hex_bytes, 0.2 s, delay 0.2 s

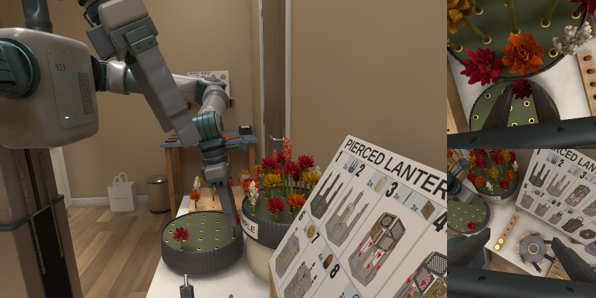R -72 58 395, 35 93 14, 37 0 -93, 128. L 7 353 676, 21 98 -3, -12 0 -99, 38. Base. Camera 475, -1 23 97, 100 5 0

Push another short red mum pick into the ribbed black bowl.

800800800800800800000805801802800800800BF6800800800
